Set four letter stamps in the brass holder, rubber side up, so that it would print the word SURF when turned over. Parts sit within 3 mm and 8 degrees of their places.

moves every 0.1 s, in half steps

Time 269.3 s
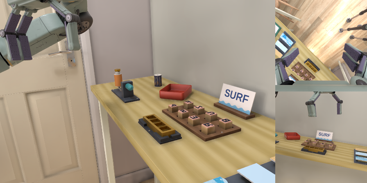C516 R458506354506598484409512539120e450485445

R500500500500500500460
R506504504500496500460
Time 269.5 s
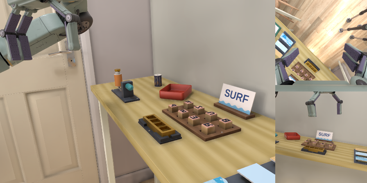C516 R458506354506598484409512538119e450485445

R514508511498488501460
R532518527495472502460
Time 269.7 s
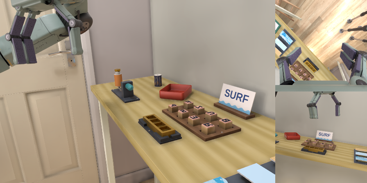C516 R460508355507598483406512533106e450485446

R550528543494456505460
R567538558492444506460
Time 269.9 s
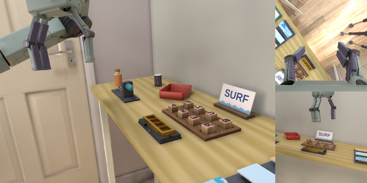C516 R466511361508598482402511515088e448487451

R580544567488434503460
R585546574486428502460
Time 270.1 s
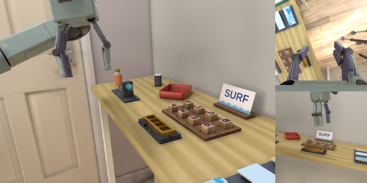C516 R475516368512597480401510489070e445490459

R585542574487428501468e470530560
R588542575487426499500
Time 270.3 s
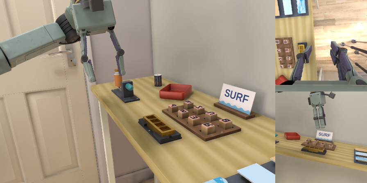C516 R484520376516596479407508463051e441493465

R588544575488426497500
R589544577489426494500
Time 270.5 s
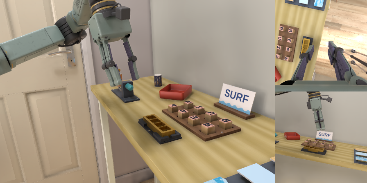C516 R493525384523595480421506439042e438495470

R587542573489428494500
R587544573490428491500
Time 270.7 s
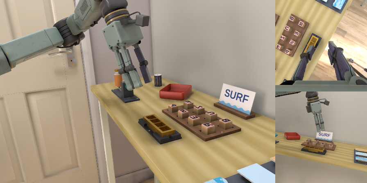C516 R503530392530594483440505420042e436496473

R588546575491426489500
R585546574492426488500e495514509
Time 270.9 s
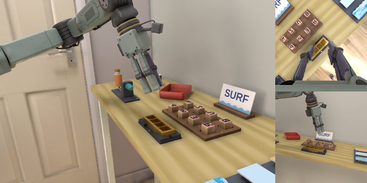C516 R512535400537592489464503407042e434497475

R584550572494426487500e504516500
R581554569496430486500e512514492
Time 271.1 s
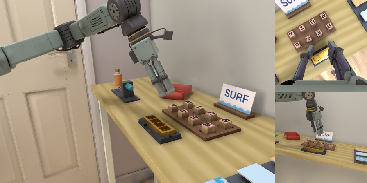C516 R521540408543590498490502400042e434499475

R578558566498430486500e519514485
R565556557499438487500
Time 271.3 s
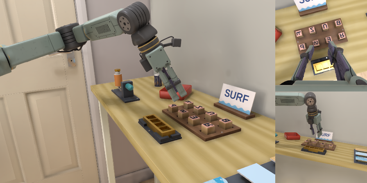C516 R528547415546588508515501401042e436501474

R550552543500448489500
R532536527500464491500
